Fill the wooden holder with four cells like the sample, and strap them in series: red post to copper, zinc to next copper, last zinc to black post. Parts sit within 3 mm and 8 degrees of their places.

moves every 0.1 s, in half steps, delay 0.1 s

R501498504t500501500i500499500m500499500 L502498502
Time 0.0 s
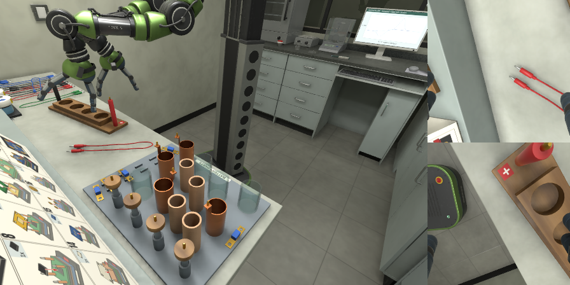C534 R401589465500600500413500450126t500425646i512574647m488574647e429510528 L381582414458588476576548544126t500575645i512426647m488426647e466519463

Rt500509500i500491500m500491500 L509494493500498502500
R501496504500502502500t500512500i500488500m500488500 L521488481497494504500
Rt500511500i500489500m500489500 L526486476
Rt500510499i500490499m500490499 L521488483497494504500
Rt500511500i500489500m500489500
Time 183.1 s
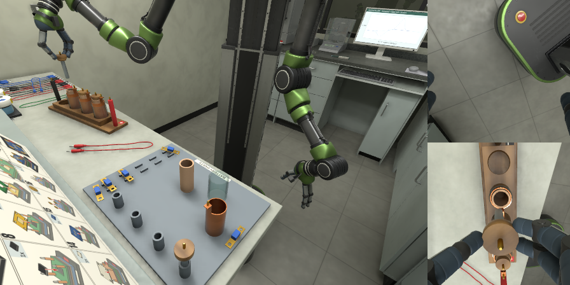C534 R350558469500600500543499590030t500476645i512523646m488523646e428550480 L592668408494599514458485590126t500575645i512426647m488426647e572561446

hold
hold
hold
hold
hold
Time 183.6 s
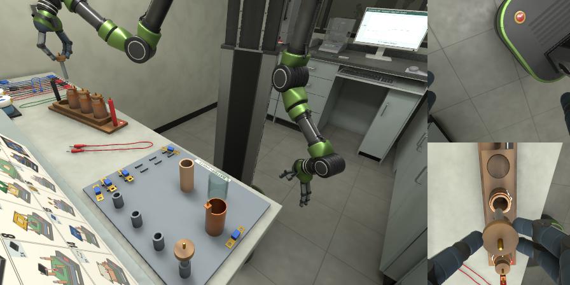C534 R347559471501600500543500590030t500476645i512523646m488523646e427549481 L590667409495599514458486590126t500575645i512426647m488426647e572561446

hold
hold
R501514504
R503532505502500498500 L502500500
R503554505
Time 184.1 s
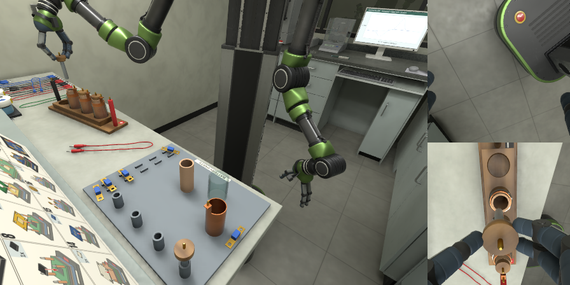C534 R347560471501600500543500590030t500476645i512523646m488523646e428550480 L590667409495599514458485590126t500575645i512426647m488426647e572561446

R504566503
R504564503
R504554503
R502542502
R502542500
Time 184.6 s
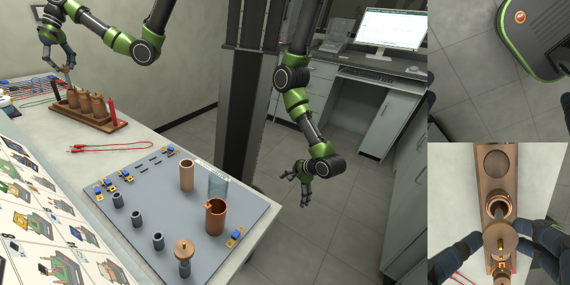C534 R348571471502600501543498590030t500476645i512523646m488523646e432552480 L591667409495599514458485590126t500575645i512426647m488426647e572561446

R502554500
R504566501
R504572501
R504568501
R504554501
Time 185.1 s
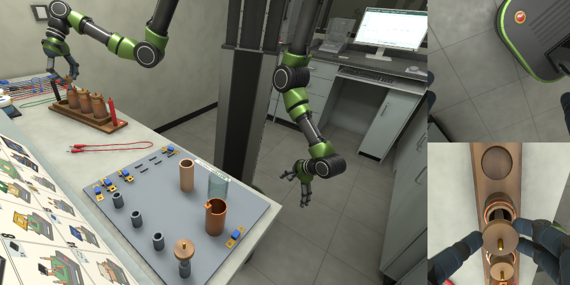C534 R348582471502600501543498590030t500476645i512523646m488523646e436554480 L590667409495599514458485590126t500575645i512426647m488426647e572561446

R502540502
hold
hold
R504502501
hold
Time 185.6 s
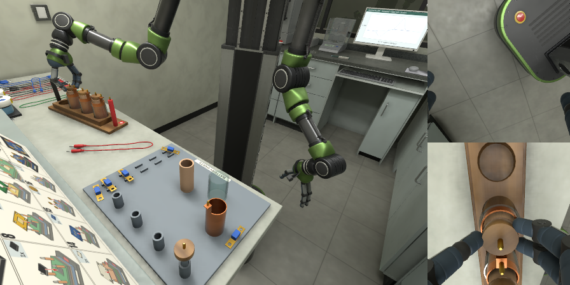C534 R348591471502600501543498590030t500476645i512523646m488523646e438554480 L590667409495599514458485590126t500575645i512426647m488426647e572561446

hold
R502498500
R502500500t500505499i500495499m500494499
Rt500501500i500500501m500499500
Rt500499500i500502500m500502500
Rt500497500i500503500m500503500
Rt500496500i500504500m500504500
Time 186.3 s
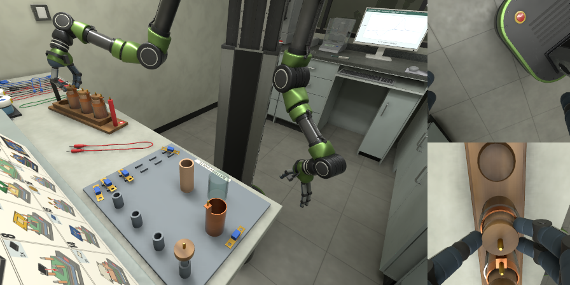C534 R348591471502600501543498590032t500475645i512524647m488525646e438555479 L591667409495599514458485590126t500575645i512426647m488426647e572561446

R502500500t500494500i500506500m500505500
hold
hold
hold
Rm500501500
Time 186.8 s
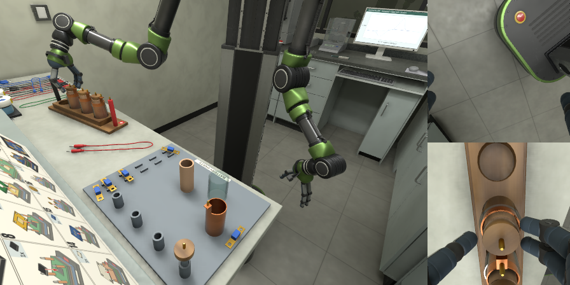C534 R348591471502600501543498590045t500469645i512531647m488531646e438555479 L591667409495599514458485590126t500575645i512426647m488426647e572561446

hold
R504498501
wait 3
R502496502
R501496504t500503500i500496500m500496500
Rt500504500i500495500m500495500
hold
Rt500504500i500495500m500495500
Rt500504500i500495500m500495500
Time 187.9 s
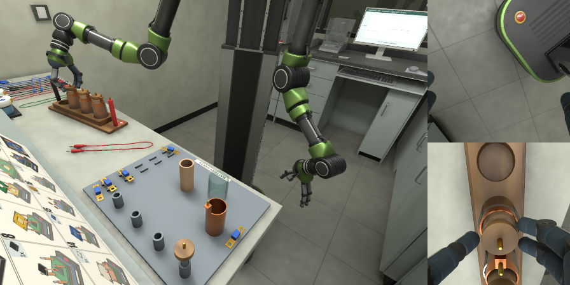C534 R348591472502600501543498590037t500472645i512526646m488526646e438555480 L591667409495599514458485590126t500575645i512426647m488426647e572561446

Rt500504500i500495500
Rt500499500i500495500m500495500
Rt500502499i500498499m500498499
Rt500508498i500495498m500495498
R502498500t500514496i500493497m500493497
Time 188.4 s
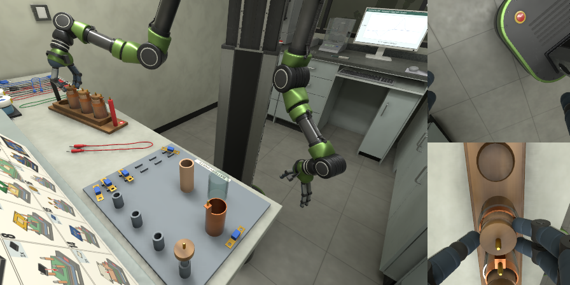C534 R348591472502600501543498590032t500474645i512522646m488523646e438555480 L591667409495599514458485590126t500575645i512426647m488426647e572561446

Ri500492497m500492497
Ri500491498m500491498
hold
Ri500490498
hold
hold
